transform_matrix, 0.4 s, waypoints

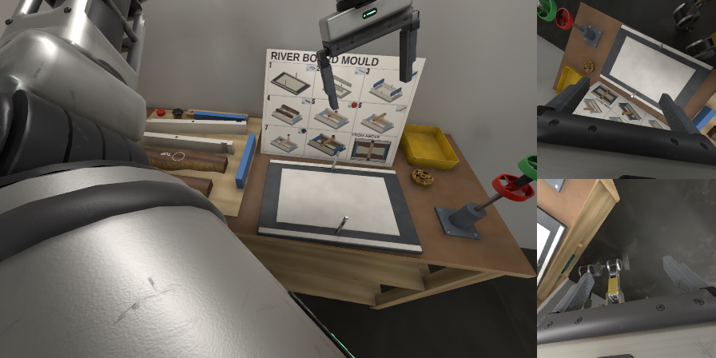R 371 -281 261, 0 0 -100, 0 -100 0, 110. L 454 174 310, 11 -41 -91, -75 56 -35, 110. Base. Head 45 52. Camera 93 54 490, 43 44 -79, 71 -70 0
right matrix: 1.000 -0.001 0.001 0.371 -0.001 -1.000 0.000 -0.281 0.001 0.000 -1.000 0.261; gripper: 0.110
left matrix: -0.650 -0.752 0.110 0.454 -0.719 0.562 -0.410 0.174 0.246 -0.345 -0.906 0.310; gripper: 0.110
base: 0.000 0.000 0.000
head: 0.791 0.905

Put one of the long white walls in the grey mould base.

right matrix: 1.000 -0.001 0.000 0.371 -0.001 -1.000 0.000 -0.282 0.000 0.000 -1.000 0.261
left matrix: -0.043 -0.983 0.177 0.467 -0.957 -0.011 -0.291 0.358 0.288 -0.181 -0.940 0.230
